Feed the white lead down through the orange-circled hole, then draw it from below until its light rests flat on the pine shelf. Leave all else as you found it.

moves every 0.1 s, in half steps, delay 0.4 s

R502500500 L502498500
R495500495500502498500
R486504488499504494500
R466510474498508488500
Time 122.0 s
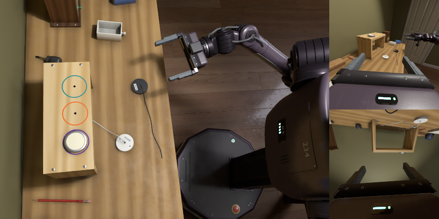C570 R531698353407507463538513408110e662718359 L532696224457507590590498544110e638699171

R442516458497514479500
R431522449498520475500
R429524446498520475460e416532465
R432524445498520475460e415526462
R432526445498520475460e415514499 L504498503
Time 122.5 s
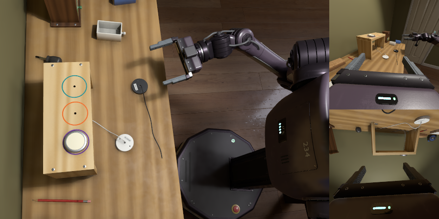C570 R522700347406516469533508406110e654722359 L532696224457507590590498544110e638699171

R434532445496522473460e408500542
R435538449496522473460e390486568
R439542452498522475473e375470573
R442546456499524478500e367456560
R447550461499526478500e374452531
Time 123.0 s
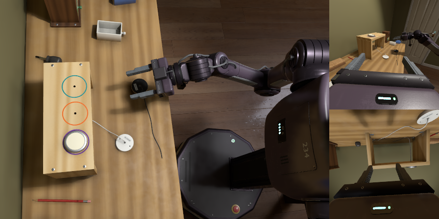C570 R502707331408538486515499401053e631727358 L532696224457507590590498544110e638699172

R453552466499526478500e392462491
R460556469499526478500e415472464
R468560473499526478500
R477560480499522482500
R486558488500518486500
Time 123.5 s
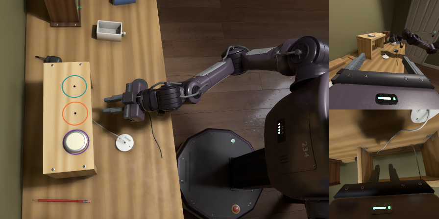C570 R486721320419558506490497400026e598717370 L532696224457507590590498544110e638699172

R493548495499510492500
R498532500
R502518500500500500500
hold
hold
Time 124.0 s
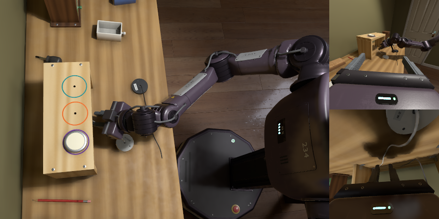C570 R479737315431569521472500404026e585713360 L532696224457507590590498544110e639699172

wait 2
R504498503
hold
R504496503
hold
R502498502
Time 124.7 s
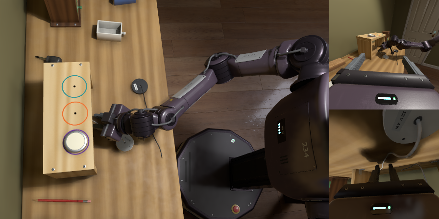C570 R479740314431569521472500404026e586713359 L532696224457507590590498544110e639699172

hold
R502500502
R502504502
R502508502
R500510502
R502510502
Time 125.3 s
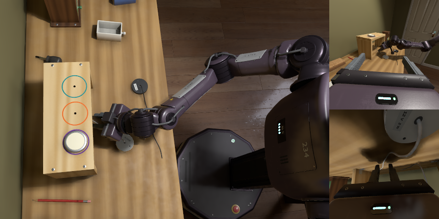C570 R479740315431569521472500404026e586713360 L532696224457507590590498544110e639699172

R502510502
R502510502
R502514502
R502500502
hold
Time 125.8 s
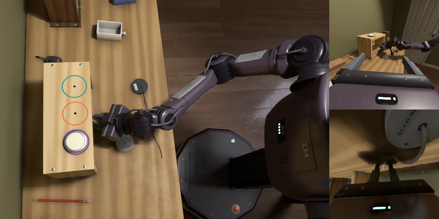C570 R479742315431569520472500404026e586714359 L532696224457507590590498544110e639699172

hold
hold
hold
hold
R509500507498506498490
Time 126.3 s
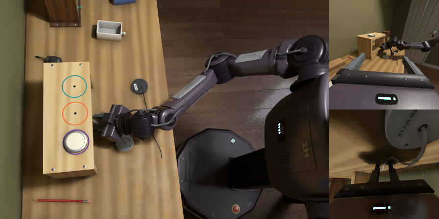C570 R479742315431569521472500404026e586713360 L532696224457507590590498544110e638699172

R518502515498512498500
R527502524499518496500
R534502532499524494500
R539502534497528493500
R540502539497528493500
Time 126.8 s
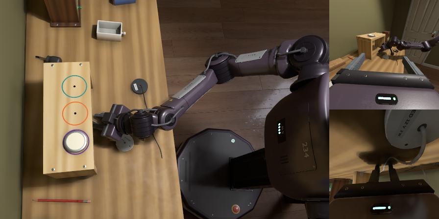C570 R480742315432570522469499405026e586713360 L532696224457507590590498544110e639699172

R540502541497528493500
R538502542499528496500
R538502544499530496500
R537502546497530493500
R535502546497528495500
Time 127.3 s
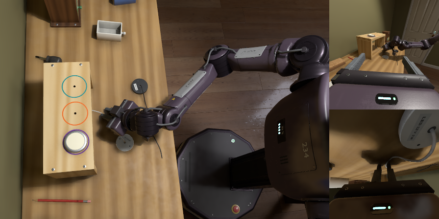C570 R488742324441573535448499414015e584710365 L532696224457507590590498544110e639699172

R534502544497528495500
R530502543497528495500
R524502540497524495500
R517502533496520497500
R512502524498516498500e493492503
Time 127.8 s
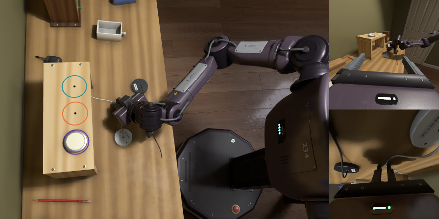C570 R499742335457577547425500433015e583706372 L532696224457507590590498544110e639699172

R506502515
hold
hold
hold
R499504504494486497500
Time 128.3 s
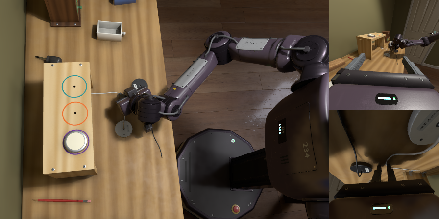C570 R503742342467579552415500447016e583704374 L532696224457507590590498544110e638699172

R498504502487474492500
R498504502484470487500
R497504504482472485500
R497504504483476481500
R495504503481480479500
R496504501479482477500
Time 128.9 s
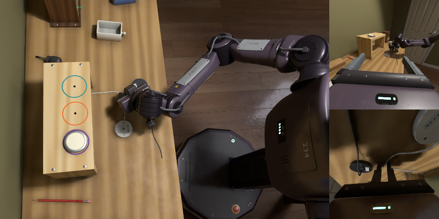C570 R503743342465584542423500437016e590711372 L532696224457507590590498544110e638699172

R498504502479486477484e500518435
R500504502485492481500
R502504502490498488500
hold
hold
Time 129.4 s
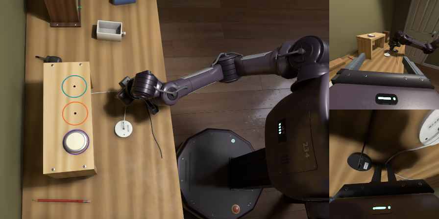C570 R502743342478596519437501422016e594719357 L532696224457507590590498544110e638699172

R502502502
hold
hold
R506496499499500504500
R513488496498500510500e520510499
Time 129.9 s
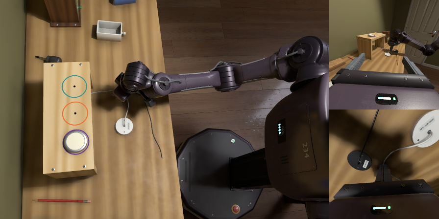C570 R502743342485598512439500421000e593719353 L532696224457507590590498544110e639699172

R519478493498510514500e528512504
R526474492498520516500
R530478491496526515500
R532482491494530515500
R532486491492530513500
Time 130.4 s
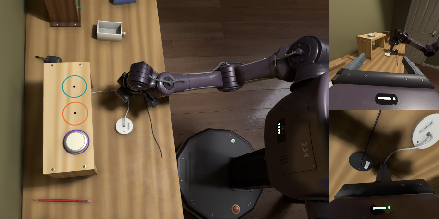C570 R504742342480597511438497422000e595720354 L532696225457507590590498544110e638699172

R534490491492528513500
R528492492494522511500
R521496495497516506500
R510498500498508502500
R504498501
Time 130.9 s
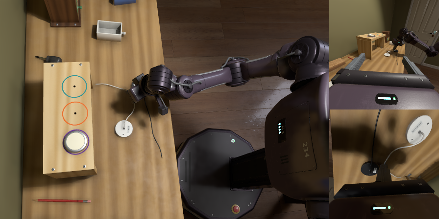C570 R512737339470594513421483441000e603722360 L532696224457507590590498544110e639699172

hold
hold
R493498503500502498500
R483500505501506496500
R470502508499510492500
R462504508500512486500
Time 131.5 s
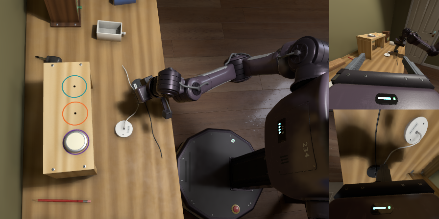C570 R515736337467593514416478450000e606722365 L532696224457507590590498544110e638699172

R458508510501516484500
R460512510499518484500
R466518511499518484500
R470522509501516484500
R479520507500512488500
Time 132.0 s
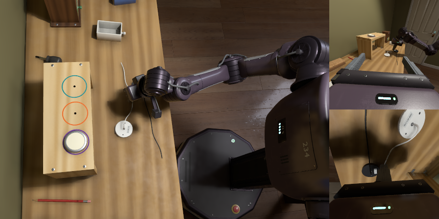C570 R508737339477596517411486457000e595718360 L532696224457507590590498544110e638699172

R489512504499508494522
R497504504500504498500
hold
R504500503
hold
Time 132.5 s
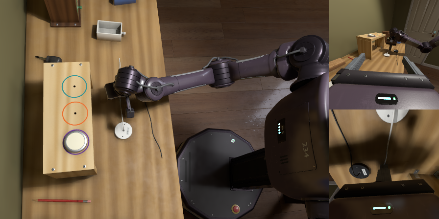C570 R499743341494598518404499471000e585714354 L532696224457507590590498544110e639699172

hold
R502498502
R500496510498506500500
R499492522498512500500
R497490542498518500500
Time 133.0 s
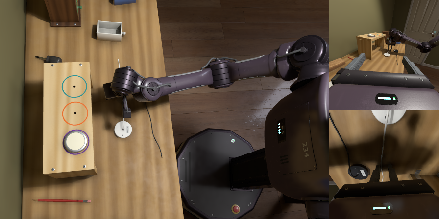C570 R499743341494598519404500472022e585714354 L532696224457507590590498544110e639699172

R494492564498522500500
R491494571498520500500
R489498569500516500500
R494500552500512500500
R497498532500508500500
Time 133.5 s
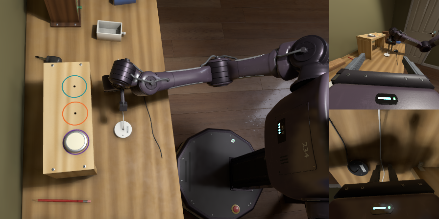C570 R498742348496598518402500482022e584713355 L532696224457507590590498544110e639699172

R500498514
hold
hold
hold
R508504501496512501500
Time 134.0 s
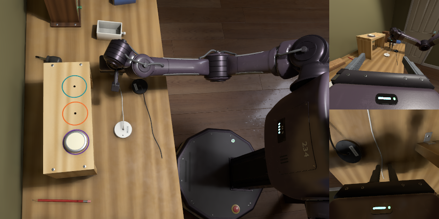C570 R496741362499598518400500494022e582710359 L532696224457507590590498544110e639699172

R514508500492522501500
R512510500494520501500e496498499
R506510499496514499500
R502504500498508500500
R502500500
hold
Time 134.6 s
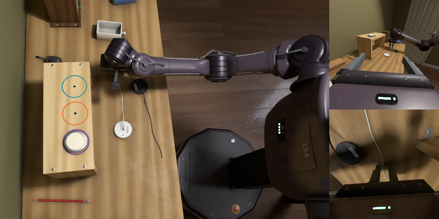C570 R498743362500599514400499504022e583711359 L532696224457507590590498544110e639699172

R502500500500500500493
hold
hold
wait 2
R502500502500500500494
hold
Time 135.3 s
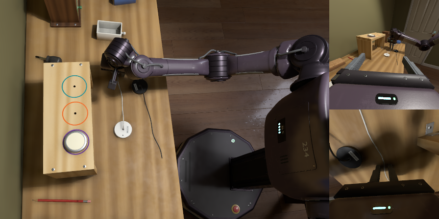C570 R498744361501599513400500510022e582711359 L532696224457507590590498544110e639699172

R500500502500500500497
hold
R502500500500500502497
hold
hold
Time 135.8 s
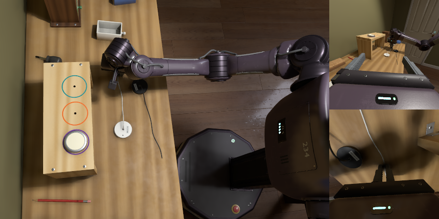C570 R498744361501599513400500510003e582710359 L532696224457507590590498544110e639699172

hold
hold
R502500502498500500504
hold
hold
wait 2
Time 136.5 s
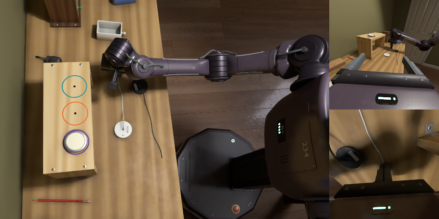C570 R498744361500599513400499510001e582711359 L532696224457507590590498544110e639699172

hold
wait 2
Re504506488
Re509512483
Re507510483
Re504508485
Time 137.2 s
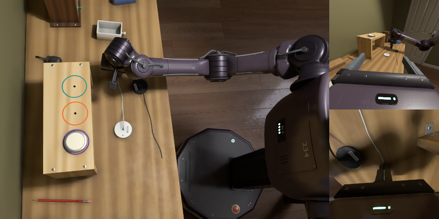C570 R498744361501599513400499509002e582711358 L532696224457507590590498544110e639699172

R502500500500500500500e502506484
Re501504484
Re499502482
hold
Re495498483
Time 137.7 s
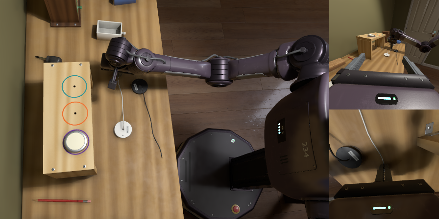C570 R498744361501599513400499510002e584713355 L532696224457507590590498544110e639699172

R502500502
R502488500e492494487
R502474500500502502500e490494488
R501456494498510512500
R502444488495520519500
